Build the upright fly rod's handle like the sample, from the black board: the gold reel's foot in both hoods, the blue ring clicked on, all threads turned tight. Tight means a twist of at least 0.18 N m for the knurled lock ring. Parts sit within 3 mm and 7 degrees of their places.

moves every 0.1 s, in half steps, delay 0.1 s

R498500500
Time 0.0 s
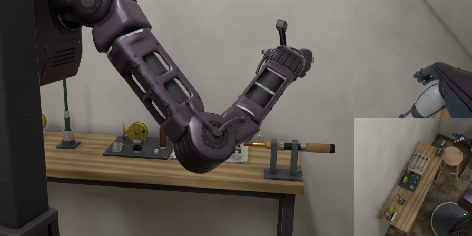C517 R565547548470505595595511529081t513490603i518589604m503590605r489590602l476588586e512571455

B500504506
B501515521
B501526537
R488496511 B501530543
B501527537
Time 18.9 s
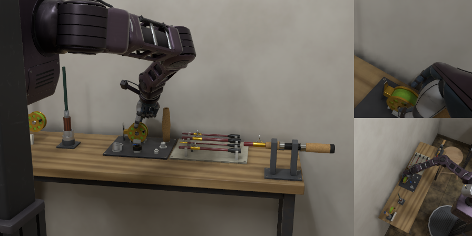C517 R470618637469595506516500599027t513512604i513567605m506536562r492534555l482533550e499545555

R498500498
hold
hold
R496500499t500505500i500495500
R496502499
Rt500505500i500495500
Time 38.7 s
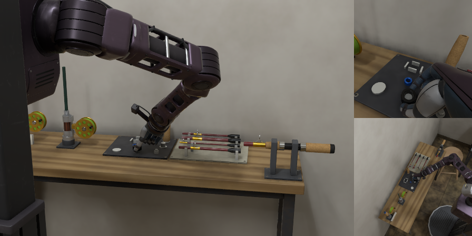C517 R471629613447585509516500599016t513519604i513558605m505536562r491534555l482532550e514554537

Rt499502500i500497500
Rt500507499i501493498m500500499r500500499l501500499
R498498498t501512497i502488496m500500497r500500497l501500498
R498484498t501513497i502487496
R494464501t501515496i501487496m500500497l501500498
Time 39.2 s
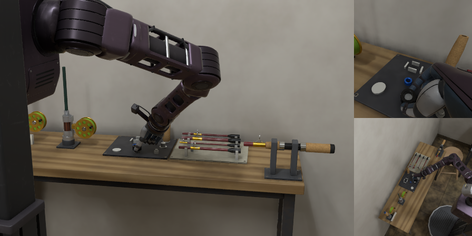C517 R471629613447585509516500599013t513520604i513555605m505536560r492534554l482533549e514554537

R482444504500498500500t501512497i501489497m500500497r500500498l501500498e512460508
R467430508500496500500t501507499i501493499r500500498e508452517
R450422516500492500500t501506499i501494499m500500497r500500498l500500498e501450522
R437418519500490500500t501507499i501492498r500500498e493448530
R431416520500488500500t501509498i501491497m500500498r500500498
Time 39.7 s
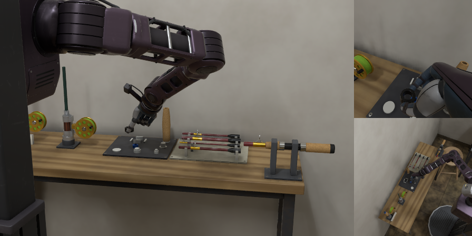C517 R464613616447585507513500599013t513520604i513556606m506536556r492534551l483533546e516545539

R431416520500490500500t501510498i502489497m500501498r500501498l500501499
R431418520500490500500t501512497i502489497l500501499
R431418522500488500500t501511498i502490498r500501498l500501499
R431418522500488500500t501509498i501492498m500501499l500501499
R433418522500490500500t500508498i500493498r500501499
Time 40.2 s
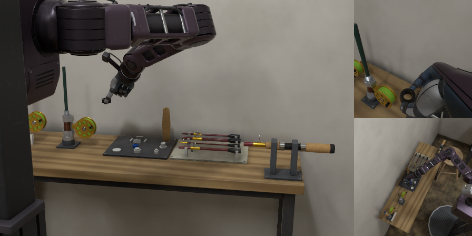C517 R447592621447585502503500600013t513521604i513556606m506537554r492535548l482534544e511531548

R433418520500490500500t500506499i500494498e457432535
R433418520500488500500m500499501r500500501e452436534
R431420520500488500500m500499502l500500501
R429424520500490500500
R425442521500492500500
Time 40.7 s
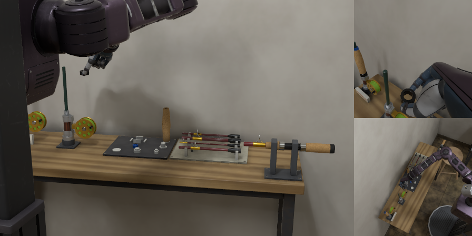C517 R430572627447585496493500600014t513520605i512556605m506537554r492535549l482534544e500516557

R425468521
R437488519
R454498513e461498519
R477502505e479498509
Re493500504
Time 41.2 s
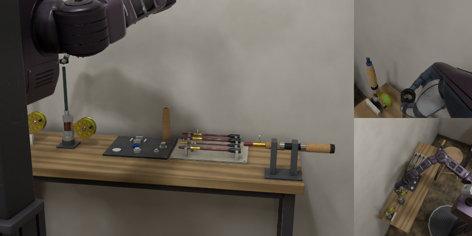C517 R415566631447585495491500600014t513520605i512556605m506537555r492535549l482534544e488513563

hold
hold
hold
R498512500500500502500
R498526502
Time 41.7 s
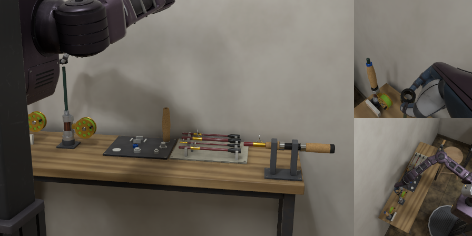C517 R415566632447584495491500600014t513520605i512556605m506537555r492535549l482534544e487513564

R498546500
R498560498
R498582498e490542509
R498598498e486554509
R498604498t500507499i501493499e483566508
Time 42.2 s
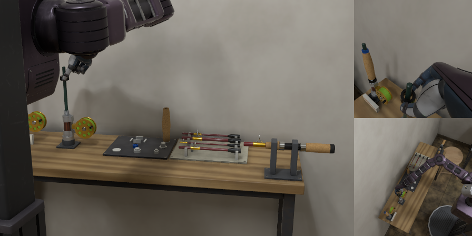C517 R415581632446584495491500600014t513520605i512556605m506537555r492535549l482534544e486521565

R500602498i501494499e486572503
R500578498t500508498i501492498e484556504
R500552498t501509498i502491498m500500499l500500499e490544500
R498528498t501508498i501492498r500501499e497528497
Rt501506499i501494499e500514498
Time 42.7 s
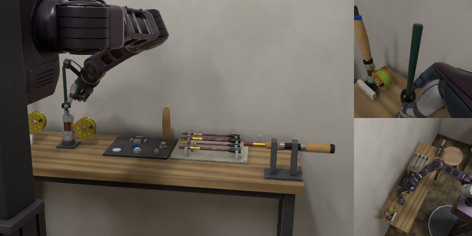C517 R415602632446584495491500600013t513521604i513556605m506537554r492535549l482534544e482536566

Rm500500501l501500500
Rr500499501l501500501
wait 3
R500500498
R500504498
R500508498500502500500
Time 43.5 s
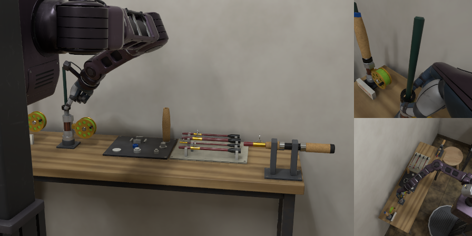C517 R415602632446584495491500600014t513520605i513556606m506537555r492535549l482534545e482538566

R498512498500506500500
R498512498500508500500
R497512495500514500500
R499508494500524500500
R499506494500534500500
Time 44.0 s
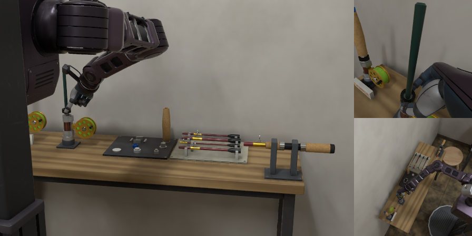C517 R415605632446584498497500600014t513520605i513556606m506537555r492535549l482534545e483542565

R499506494500540500500t501507499i501491498e501544485
R497506497502534500500t501508498i501490497m500500499r499501499
R498504498502518500500t501510498i501489497l500500499
R498500498500494500500t501511497i502488497m500501498r500501498
R498500500498490500500t501512497l500501499
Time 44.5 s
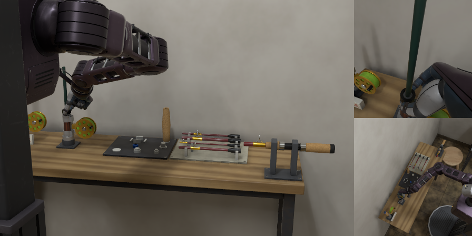C517 R415606631447584513523499597013t513521604i513555605m506537554r491536549l482534544e484552562

Ri502488496l500501499
hold
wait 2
R498500498t501509498i501492498
R500500498t500502500i500498500
R500500498502504508500t500499500i500501500
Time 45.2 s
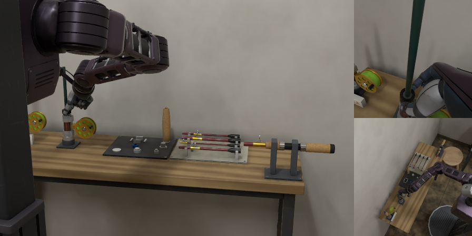C517 R416606631446584510519500598013t514521604i513555605m506538553r492536547l482535543e484550562

R500500498504508516500t500496500i500503500
R491496498504508518500t500495500i500506500
R483492496504508518500t500495500i500506500m500499504r500499504l500500502
R480492484503506512500t500498500m500498506r500499503l500498504
R486496475m500499506r500498506l501497504
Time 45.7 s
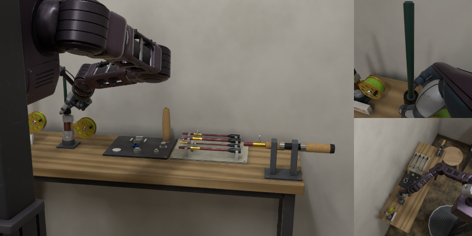C517 R413605631437576515525501597022t513515605i513562605m506537555r492535549l482535544e485556559

R499498480t499500500m500500505l501498504
R512500489i500497500m500500504r500499504l500500502
R518500488i499493500l500500502
R521500483i499492499
R513500475i499490499r500500501e520500489
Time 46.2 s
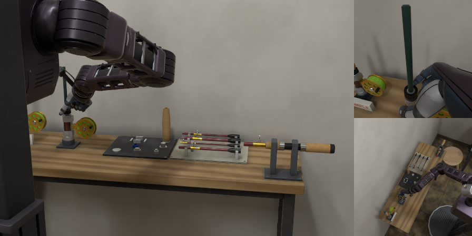C517 R415605628436575516525501597026t513515605i513570606m506536562r492534555l482533549e488558557

R504500474i500488499l500500501e516500490
R512500481i501488499e518498490
R524500499i502488499e521492491
R529502538e502478510
R525500572i500502500e476468530
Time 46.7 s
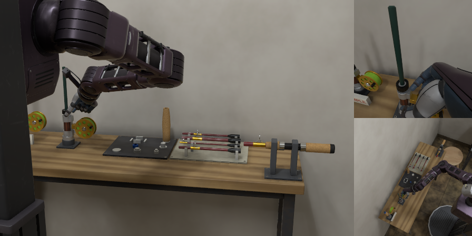C517 R420605625436575516525501597020t512515605i513558605m506536562r492534555l482533550e494558554

R502498569i500505501e461474534
R479498542i500506501e461488525
R473498508
R478498486t502501500
R474500483
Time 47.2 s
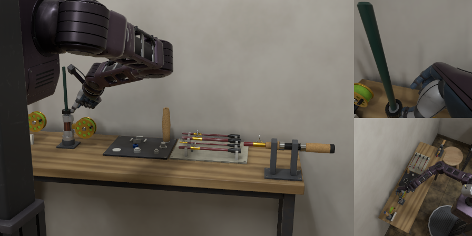C517 R420605636436576516525501597021t508516604i513563606m506536562r492534555l482533550e487553560

R469500489t506499501
R467500497t508499501
R466500504t510500501
R470500495t511504501
R477500479t508508500
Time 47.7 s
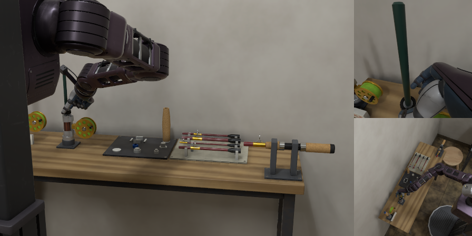C517 R414605635436575516524501597027t513510605i513563606m506536562r492534555l482533550e484555560

R488500464t501504500
R497498462t497501500
R508498473t496500500
R516500490e519496492
R522500489i499494499e521494493
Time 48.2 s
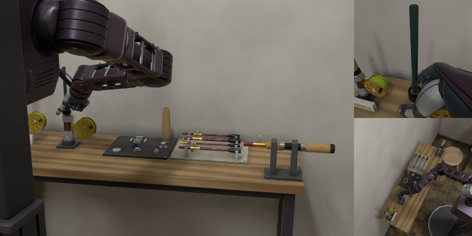C517 R413605628436575516525501597024t514516605i513569606m506536562r492534555l482533550e487558558

R521500483i499492499e522498489
R511500475i499490499e520504487
R504500474i500488499e516504488
R512500481i501488499e518500490
R526500498i502488499e521492491
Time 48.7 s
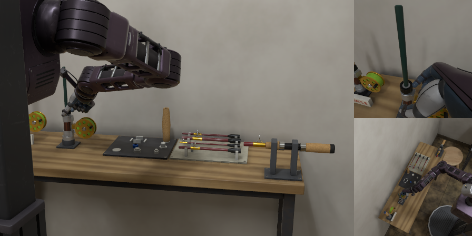C517 R417605625436575516526500597023t513516605i511567605m506536562r492534555l482533550e492558555

R529500538i501494499e500480510
R525500572i500502500e476470528
R499500568i500505501e459476534
R479498542i500505501e461488525
R473498508e478500511
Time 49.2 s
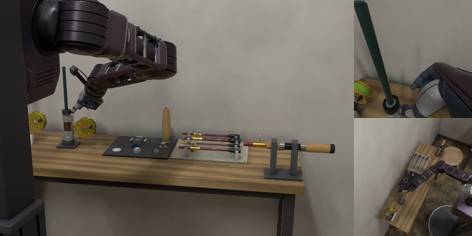C517 R421605636436575516525501597020t513516605i513561605m506536562r492534555l482533550e489553558

R478498486
R474500483t504500500
R469502489t506497500
R465502498
R466500504t509499500
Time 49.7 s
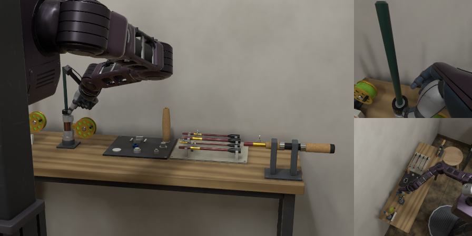C517 R418605634436576516525501597023t507514604i513563605m506536562r492534555l482533550e486554560

R468500495t510504500
R475500479t509507500
R488500464t502505500
R499498461t498502500
R508498473t496500500
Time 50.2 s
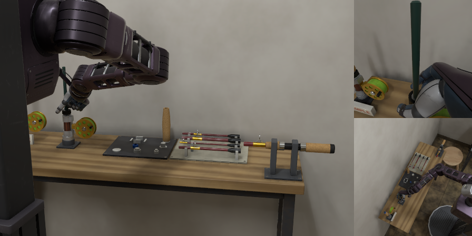C517 R412605630436575516525501597021t517516604i513563605m506536562r492534555l482533550e485557559

R516500488
R522500489i499494499e522494491
R520500481t499500500i499492499e524496488
R511500475i499490499e520502487
R504500474500500500500i500489499e516506488
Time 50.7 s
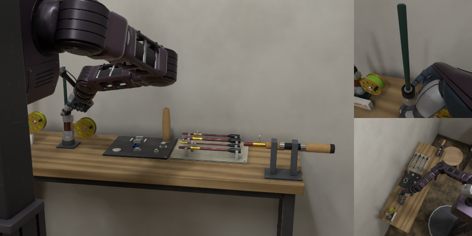C517 R416605627436575516525500597025t513516604i512570605m506536562r492534555l482533550e490557556

R512500483i502488499e518500490
R523500493i502488499e522494489
R520500499i502494500e515492494
Ri500503501
Ri500505501
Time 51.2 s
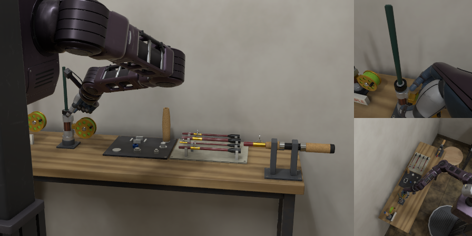C517 R421605624436575516525500597019t513516604i513557605m506536562r492534555l482533550e494557554

hold
Ri500502500
R503498520
R513500557
R506500570
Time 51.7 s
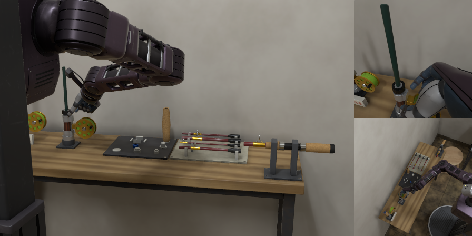C517 R421605627436575516525501597021t513516604i513562605m506536562r492534555l482533550e494557554

R486498557
R473498525
R477498497
R478500483
R472500484t505499501
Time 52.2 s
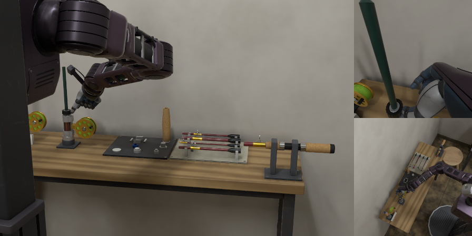C517 R420605636436575516525501597019t508518603i513563605m506536562r492534555l482533550e487554560

R466500494t507497501e485504506
R466500504
R467500501t510501501
R472500486t510506501
R481500470t506507500
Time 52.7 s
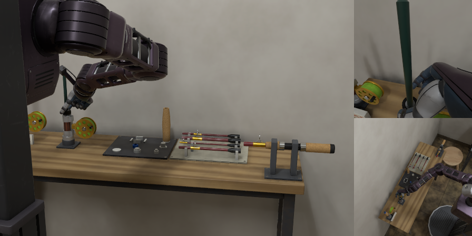C517 R413605634436575516525500597025t514512605i513563605m506536562r492534555l482533550e484555561

R493500461t499503500
R503498467t496501500
R514500482
R521500491t497500500
R524500486i499493499
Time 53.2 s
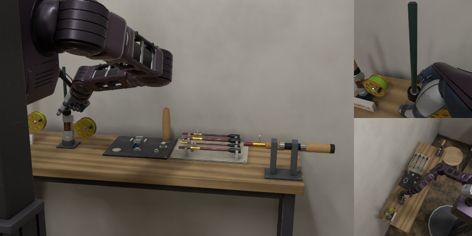C517 R413605628436575516525500597024t514516605i514568606m506536562r492534555l482533550e487558558

R515500478
R506500472i499490499e516500490
R507498476i500489499
R520500487i501488499
R529502518i501490499
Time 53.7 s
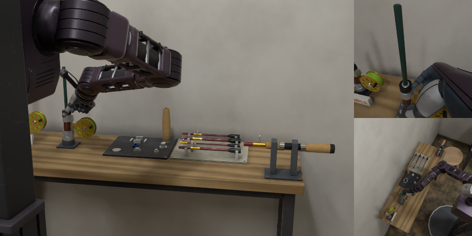C517 R418605624436575517526500597022t513516605i512564605m506536562r492534555l482533550e492558555

R530502559i500499500
R513500573i500504501
R486498557
R473498525e466490522
R476496495
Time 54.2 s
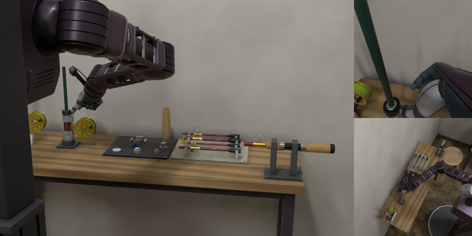C517 R421606636436575516525501597021t511515605i512562605m506536562r492534555l482533550e488554559

R478498483t504500500i500501500
R472500484t506499500
R468500493t507498500
R466500504t508499501
R467500501t510502501
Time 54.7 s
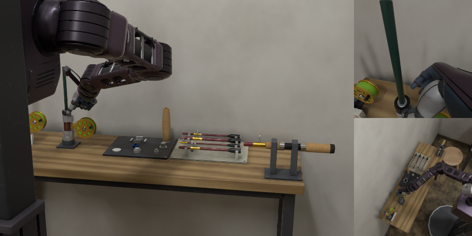C517 R417605634436575516525501597025t507512604i512563605m506536562r492534555l482533550e486554560

R473500488t510506500
R483500471t506507500
R493498461t498502500
R503496467t496500500
R512500483t495499500
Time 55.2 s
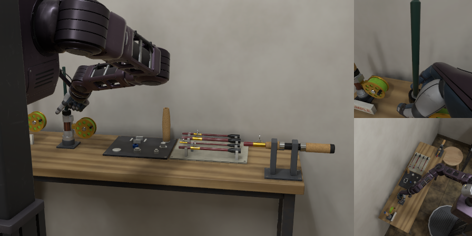C517 R412605629436575516525500597022t516516605i513565606m506536562r492534555l482533550e485557559

R520502489e521494493
R521500485i500493499
R517500478i500492499
R506500474i500489499
R507500476i500488499
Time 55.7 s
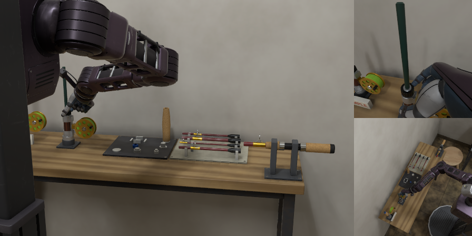C517 R417606626436575517526500597025t513515605i512569605m506536562r492534555l482533550e490557556

R518500488i501488499
R528500516i501489499
R530502559i500499500
R513500573i500504501e465468535
R487498558i500505501
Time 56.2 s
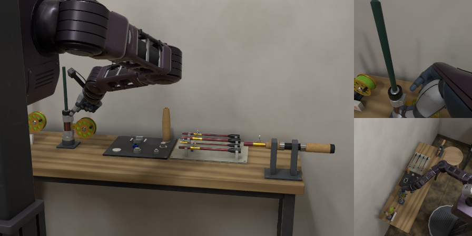C517 R422606631436575516525501597019t513515605i513558605m506536562r492534555l482533550e492556556

R473498525
R476500495i500502500
R478498483t504501500
R472500486t506499500
R468500495t507498501
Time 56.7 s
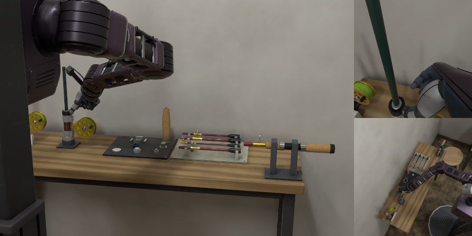C517 R419606635436575516525501597020t508517604i513563605m506536562r492534555l482533550e487554560

R466500504t508499501
R467498501t510502501
R472498486t509507500
R481500478t505508499
R492500483t499503500
